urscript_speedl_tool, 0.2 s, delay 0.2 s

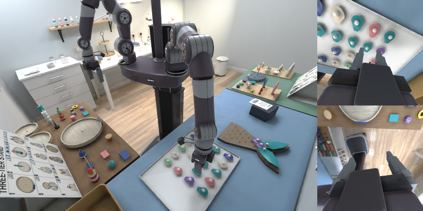R -434 390 884, 0 100 0, -83 0 56, 94. L 136 609 375, 1 100 0, -58 1 -82, 38. Base. Camera 1489, -4 58 81, 100 8 0

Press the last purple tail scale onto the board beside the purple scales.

speedl(in_tool([0.000, 0.000, 0.000, 0.00, 0.00, 0.00]), a=5) # right
rq_move(0) # right
speedl(in_tool([-0.035, 0.064, 0.035, -0.01, 0.02, -0.07]), a=5) # left
rq_move(152) # left
set_base([0.000, 0.000, 0.00])
